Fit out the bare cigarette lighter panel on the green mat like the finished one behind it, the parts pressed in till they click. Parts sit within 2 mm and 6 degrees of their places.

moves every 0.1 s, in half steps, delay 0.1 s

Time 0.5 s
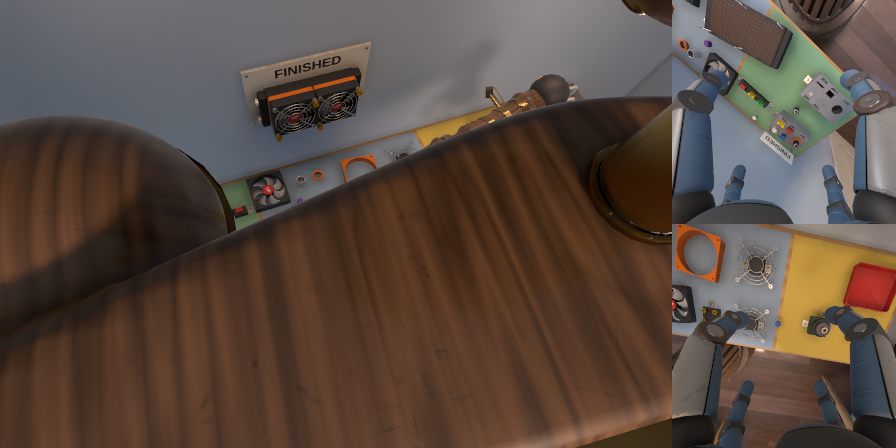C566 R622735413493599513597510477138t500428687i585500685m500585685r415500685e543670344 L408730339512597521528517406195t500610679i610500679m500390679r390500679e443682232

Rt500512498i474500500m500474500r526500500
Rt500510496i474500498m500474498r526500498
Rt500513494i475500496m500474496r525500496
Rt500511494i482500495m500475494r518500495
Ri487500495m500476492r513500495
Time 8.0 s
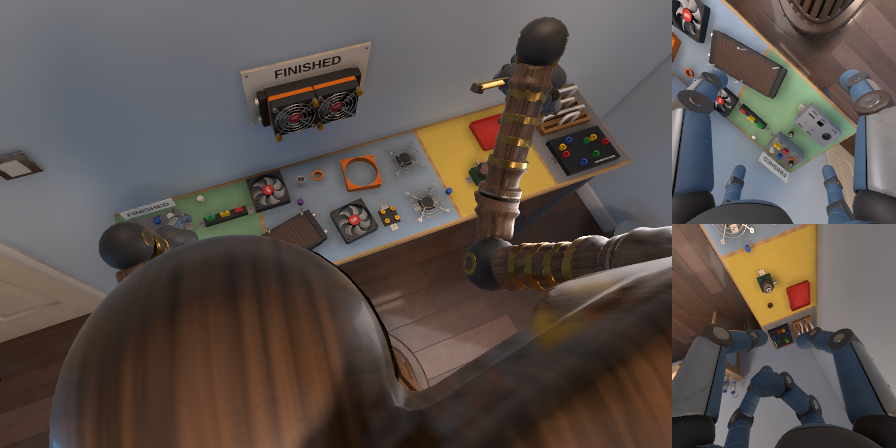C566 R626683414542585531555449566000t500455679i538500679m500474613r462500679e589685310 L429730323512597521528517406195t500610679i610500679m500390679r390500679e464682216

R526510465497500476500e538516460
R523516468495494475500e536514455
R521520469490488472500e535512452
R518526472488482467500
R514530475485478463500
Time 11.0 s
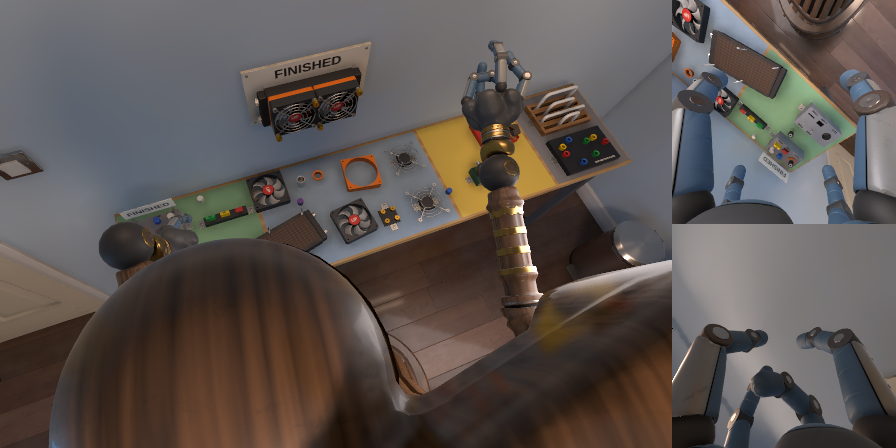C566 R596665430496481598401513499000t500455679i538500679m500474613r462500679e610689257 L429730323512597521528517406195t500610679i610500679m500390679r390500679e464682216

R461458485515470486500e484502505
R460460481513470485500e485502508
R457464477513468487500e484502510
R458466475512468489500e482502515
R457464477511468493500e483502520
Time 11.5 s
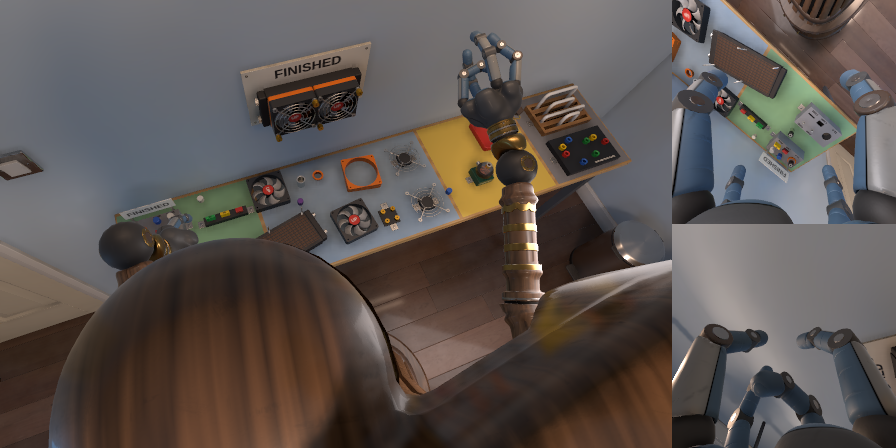C566 R582655425465473590408528473000t500455679i538500679m500474613r462500679e605689258 L429730323512597521528517406195t500610679i610500679m500390679r390500679e464682216

R458464482505468497500e485504527
R462466487501470504500e487504534
R468468494497472509500e488504536
R473466499494476511500e491504539
R475466505492478512500e497504541
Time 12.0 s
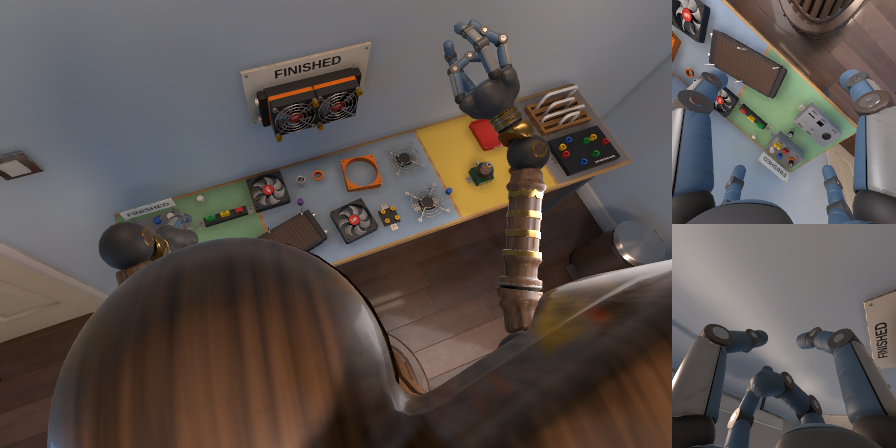C566 R570646421443470576418526449000t500455679i538500679m500474613r462500679e601690265 L429730323512597521528517406195t500610679i610500679m500390679r390500679e464682216

R477468507487478513500e501504542
R480470508485480512500e503502543
R485472508485480512500e505502542
R487474506484482511500e508502540
R489478507482482511500e513502538
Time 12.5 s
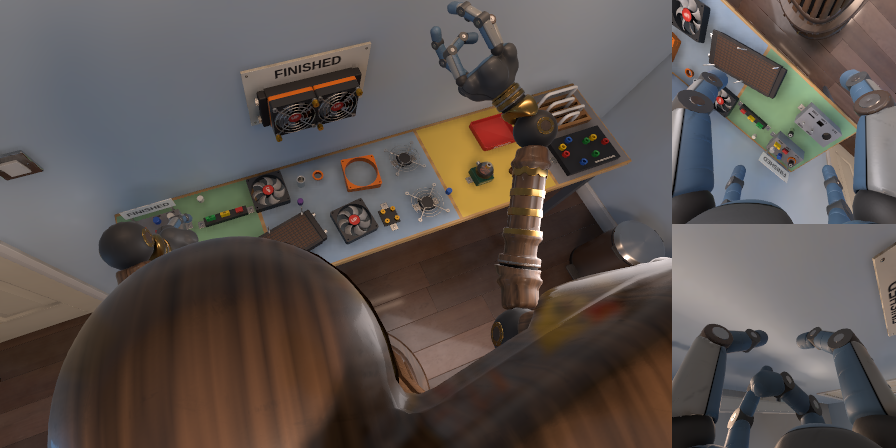C566 R563639423432472568428509431000t500455679i538500679m500474613r462500679e601691276 L429730323512597521528517406195t500610679i610500679m500390679r390500679e464682216

R490484505480484508500e515500537
R492488504481484506500e518500533
R494492504479484506500e521498532
R497496503477486505500e523498531
R499502502476488503500
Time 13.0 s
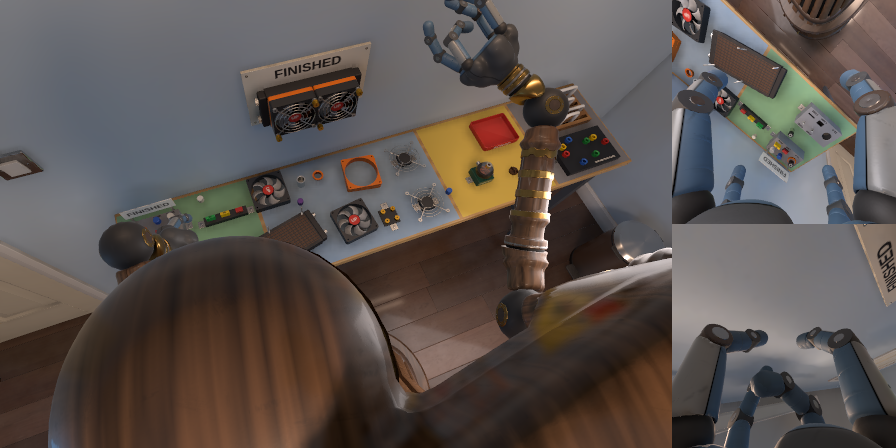C566 R559636425424479561439489421000t500455679i538500679m500474613r462500679e605691285 L429730323512597521528517406195t500610679i610500679m500390679r390500679e464682216

R500506500476488503500
R504508501475490500500
R504512499473492499500e533496521
R507516498473492499500e538496519
R512524496469492498500e544496519
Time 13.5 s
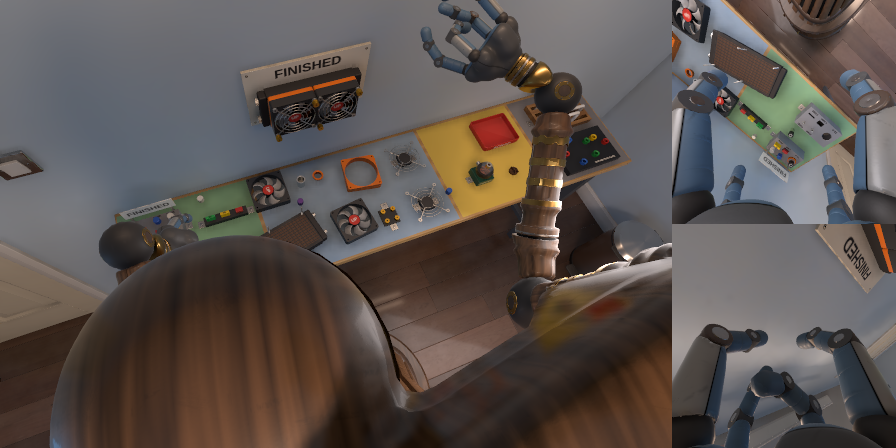C566 R559638426419492558447470421000t500455679i538500679m500474613r462500679e611690292 L429730323512597521528517406195t500610679i610500679m500390679r390500679e464682216

R512524496472494497500e547494518
R513522494477496492500e547492518
R513522492482494486500e555490518
R512518489490494480500e565488519
R511512487501494477500e570486517
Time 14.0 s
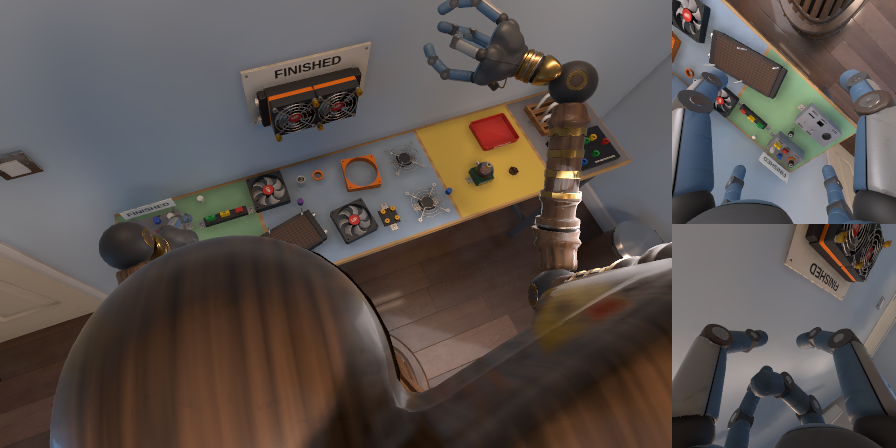C566 R562646425416511553448456427000t500455679i538500679m500474613r462500679e623689296 L429730323512597521528517406195t500610679i610500679m500390679r390500679e464682216

R509506486511492474500e570482517
R503502484518490470500e568480518
R499498483523490470500e564478517
R497496482526488471500e562478516
R497496482528486471500e560476516
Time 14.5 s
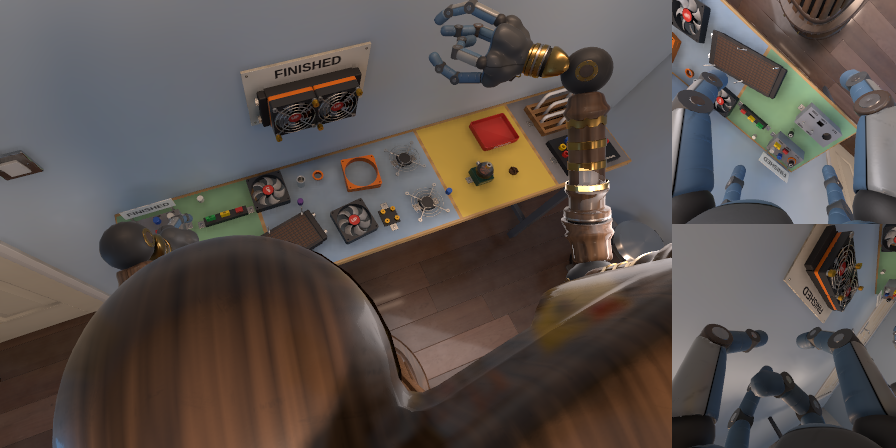C566 R562648421417526550445482418000t500455679i538500679m500474613r462500679e640684299 L429730323512597521528517406195t500610679i610500679m500390679r390500679e464682216

R496494480528484471500e556474516
R496496480528484473500e554474516
R496498480530484474500e552474515
R495498477530484474500e548474514
R495498477527484475500e546472513
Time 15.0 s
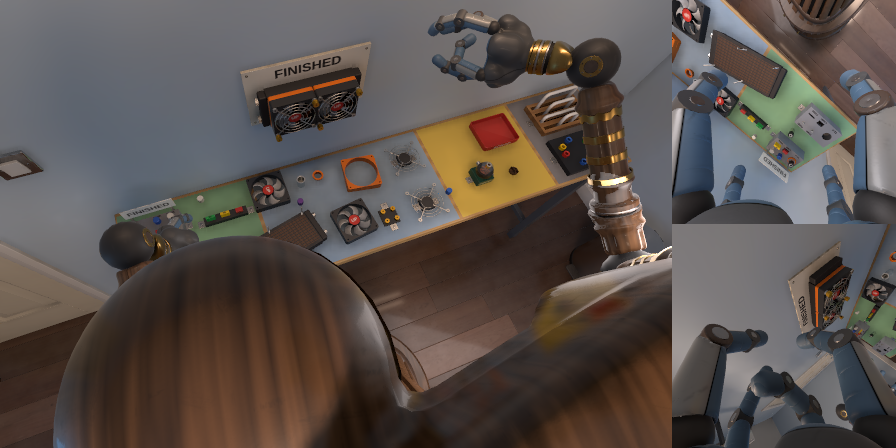C566 R561648416418535546459520411000t500455679i538500679m500474613r462500679e655678303 L429730323512597521528517406195t500610679i610500679m500390679r390500679e464682216

R497500478525482477500e544470513
R497502478525482477500e544470513
R497504478525484477500e542470512
R499506477524484478500e539472509
R499506477521482480500e539470509
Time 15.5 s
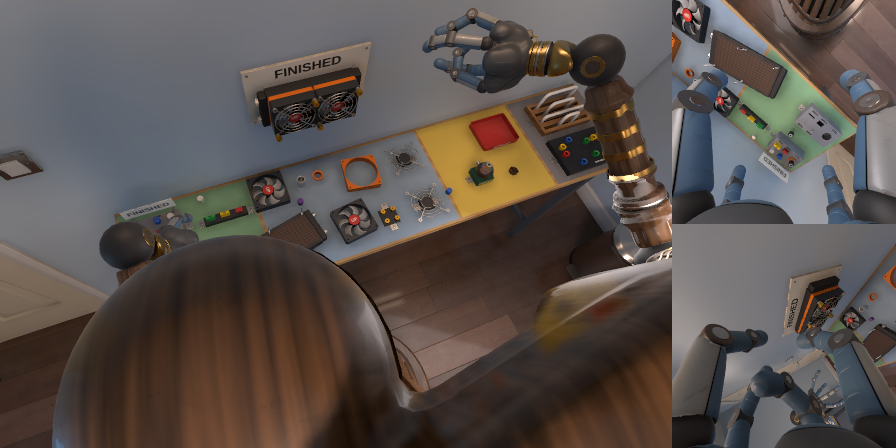C566 R560649411421543543481549415000t500455679i538500679m500474613r462500679e667670306 L429730323512597521528517406195t500610679i610500679m500390679r390500679e464682216

R499506477521482480500e537470510
R499508477521484482500e535470509
R501508477519484481500e533472509
R502508475517484480500e530470510
R502510475516484482500e531470508
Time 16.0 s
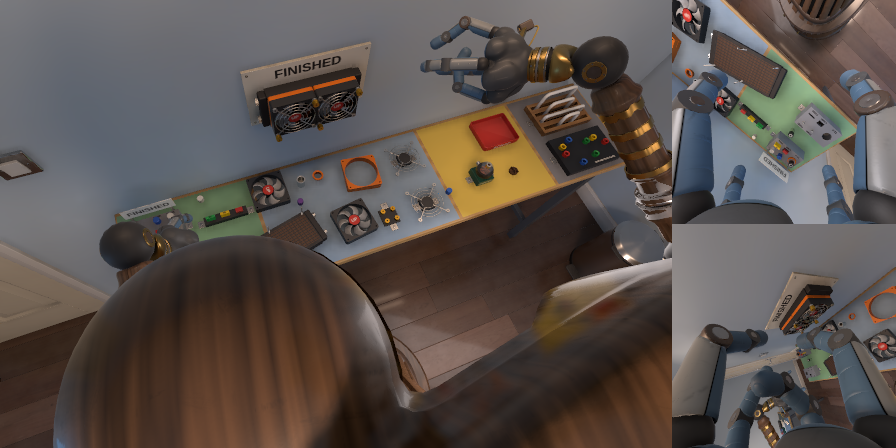C566 R560652405423550539505567426000t500455679i538500679m500474613r462500679e677662307 L429730323512597521528517406195t500610679i610500679m500390679r390500679e464682216

R501510477516484484500e530472506
R503508478516484484500e527472507
R505510478515486486500e525472506
R504510480515486486500
R504510480513486485500
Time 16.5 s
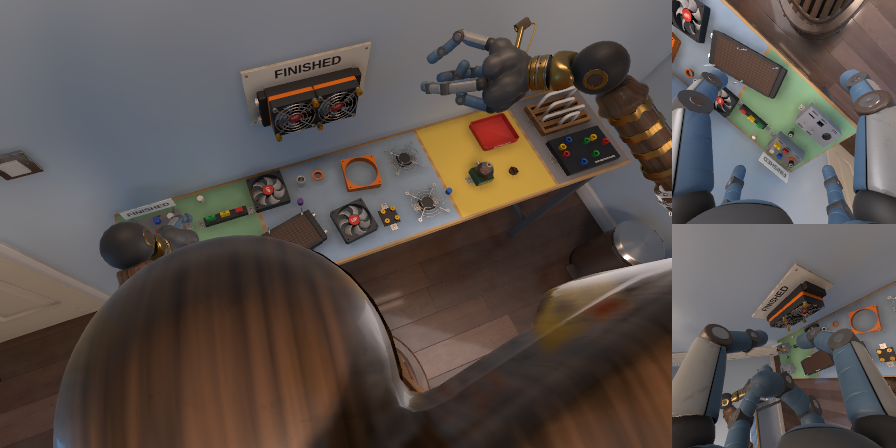C566 R561655399425556537525575439000t500455679i538500679m500474613r462500679e685654308 L429730323512597521528517406195t500610679i610500679m500390679r390500679e464682216

R503510478511486487500
R504508480510486489500e522474505
R506508481510488489500e522472505
R506508481510488489500e518476504
R504508482509488490500e516480503
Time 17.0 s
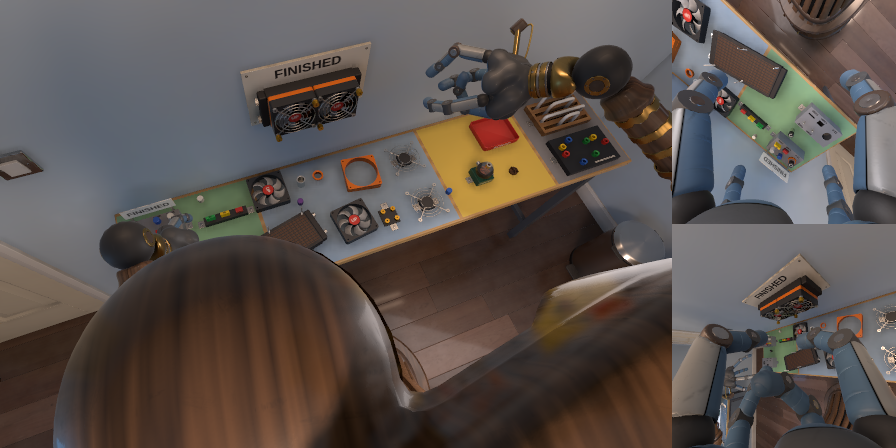C566 R562658394428561534542577452000t500455679i538500679m500474613r462500679e691647309 L430730323512597521528517406195t500610679i610500679m500390679r390500679e464682216

R503508484509490490500e515480505
R505506485507490492500e513480504
R505506485507490492500e511482504
R504506487507492492500e511484504
R504506487506492494500e509486503
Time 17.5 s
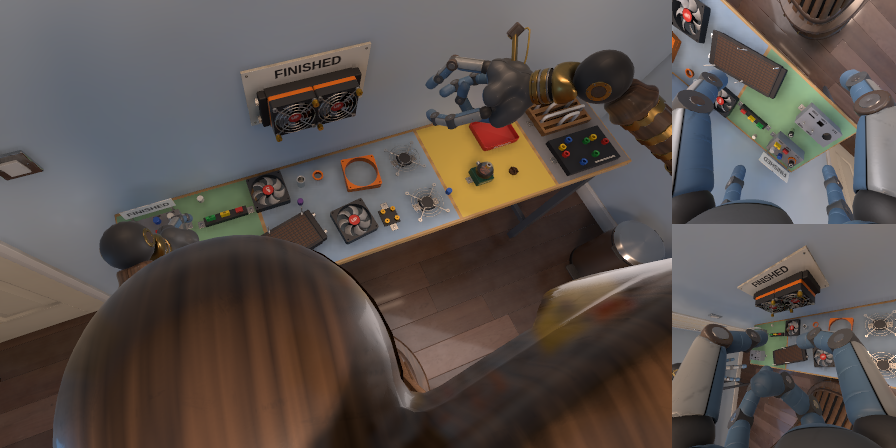C566 R564661391430564532553576463000t500455679i538500679m500474613r462500679e695642309 L430730323512597521528517406195t500610679i610500679m500390679r390500679e464682216

R504504487506492496500e508486503
R504504489504494495500e507488504
R503502491504496495500e507488504
R501502490504496495500
R501502490503496497500
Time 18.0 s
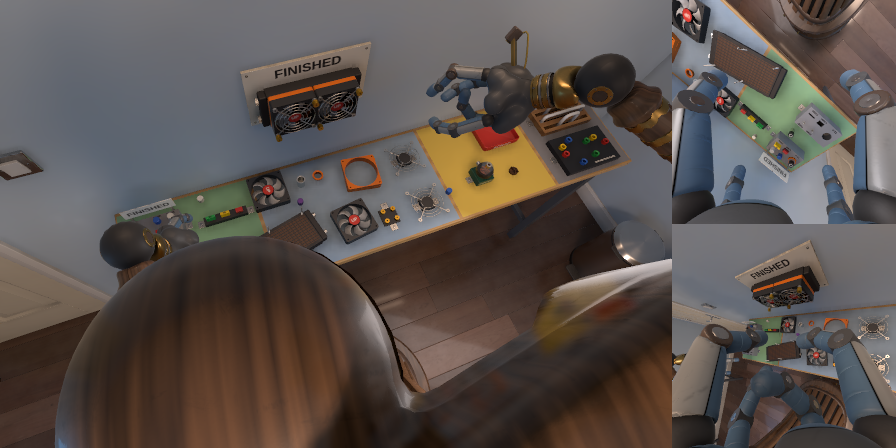C566 R565662388432566531558575469000t500455679i538500679m500474613r462500679e697639310 L430730323512597521528517406195t500610679i610500679m500390679r390500679e464682216

R501502492503496497500
R502502494
R501500496501498498500
R501500496
hold
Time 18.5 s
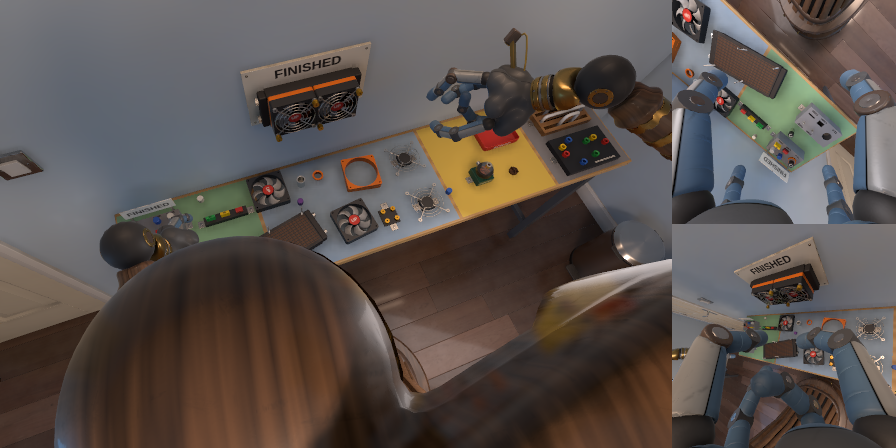C566 R566663387432567530561574472000t500455679i538500679m500474613r462500679e698637310 L430730323512597521528517406195t500610679i610500679m500390679r390500679e464682216

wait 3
R499498496
R497498495
hold
hold
L485490480
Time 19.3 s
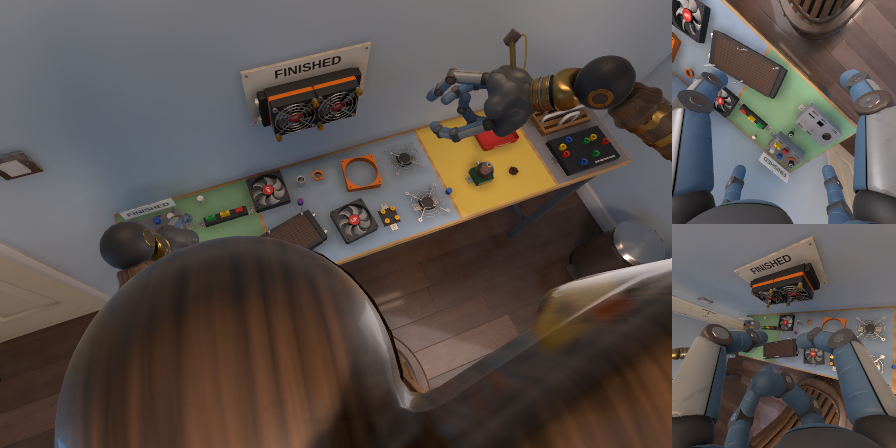C566 R565663387432567530561574472000t500455679i538500679m500474613r462500679e698637310 L430730323512597521528517406195t500610679i610500679m500390679r390500679e464682216

L470480458
L456482437
L446488421
L440494413
L440498413
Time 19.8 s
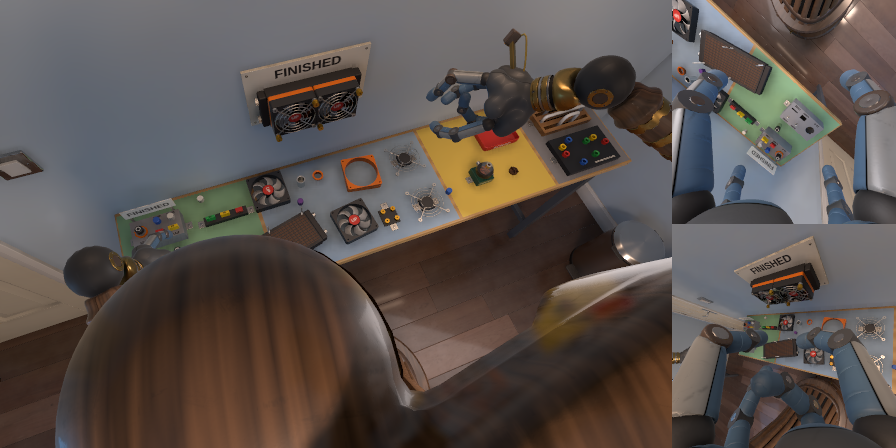C566 R565663387432567530561574472000t500455679i538500679m500474613r462500679e698637310 L419726308512597521528517406195t500610679i610500679m500390679r390500679e464679208

R501498498 L442502415e495474450
L442504414
L443506412
L443506412
L444506414
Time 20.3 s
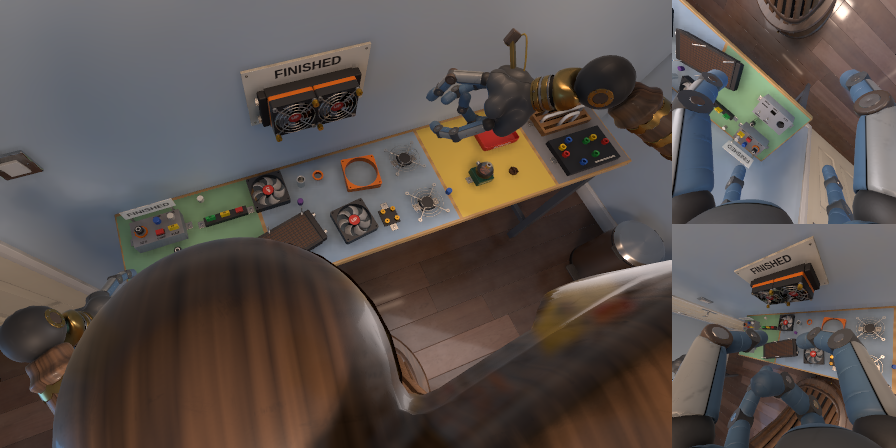C566 R565663387432567530561574472000t500455679i538500679m500474613r462500679e698637310 L402727285512597521528517406195t500610679i610500679m500390679r390500679e464672195

L445506412
L445508412
L444508414
L449506420
L456504429
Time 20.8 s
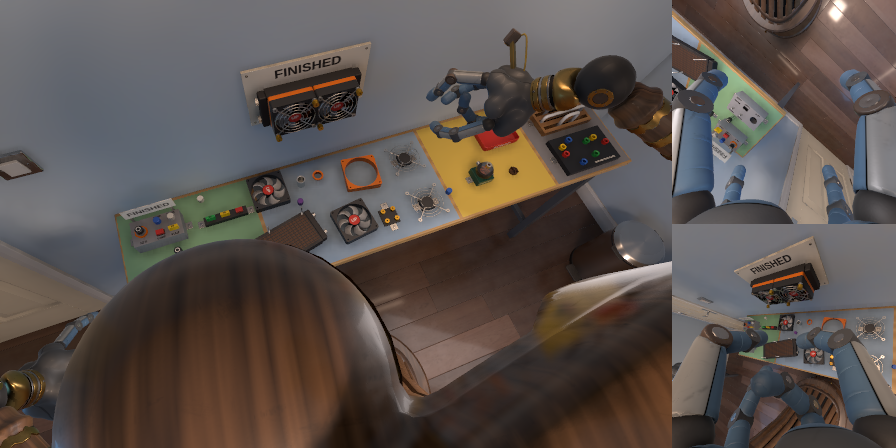C566 R565663387432567530561574472000t500455679i538500679m500474613r462500679e698637310 L387729261513597521528517406195t500610679i610500679m500390679r390500679e462666186

L464502442
L473500455
L481500468
L489500477
L496498488
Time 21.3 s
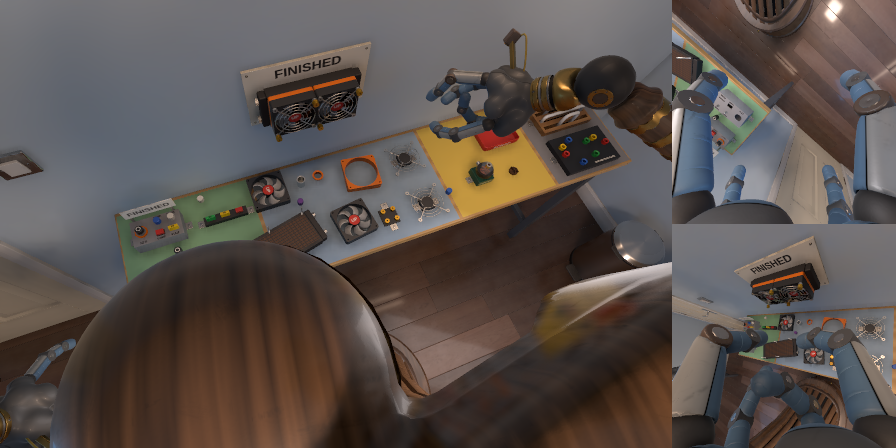C566 R565663387432567530561574472000t500455679i538500679m500474613r462500679e698637310 L378730248513597521528517406195t500610679i610500679m500390679r390500679e460661181

L499498496
hold
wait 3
L503498497
hold
hold
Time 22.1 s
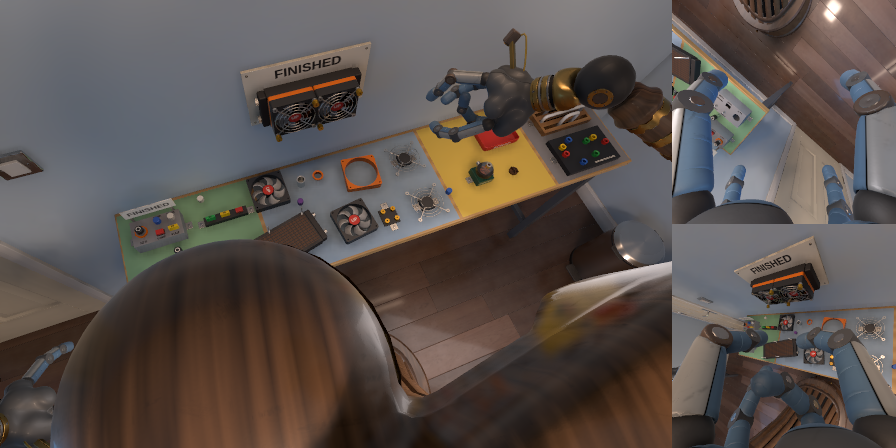C566 R565663387432567530561574472000t500455679i538500679m500474613r462500679e698637310 L378730247512597521528517406195t500610679i610500679m500390679r390500679e460661181

hold
R501500498 L503500499
R501506498 L503506499
R501512498e500512500 L501512498e500512500
R501518498e502520501 L501518498e501522498
R501522496e502526501 L501524498e501528498
R503528499e500532500 L501528498e501532498
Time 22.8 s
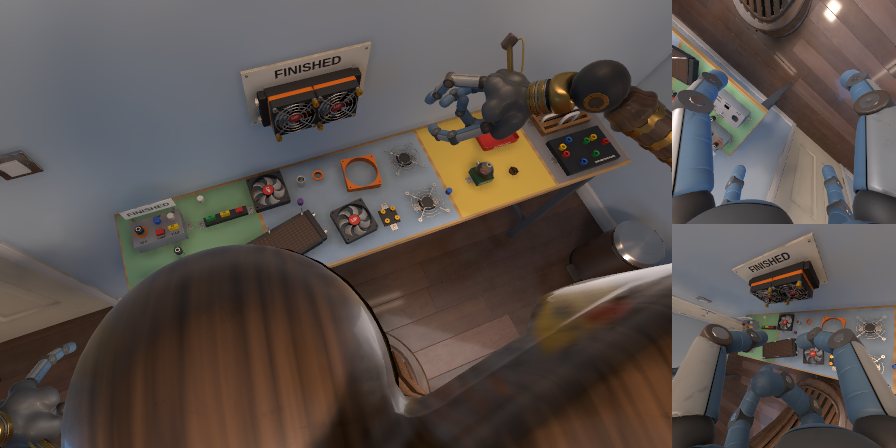C566 R565666387432567530561574472000t500455679i538500679m500474613r462500679e698640310 L378733247512597521528517406195t500610679i610500679m500390679r390500679e460663181

R503536499e500538500 L501536498e500538500
R501542498e501540498 L501542498e500540500
R501546498e499542496 L503546499e502540501
R501546498e499542496 L503546499e502540501
R501542496e501540498 L501542498e502540501
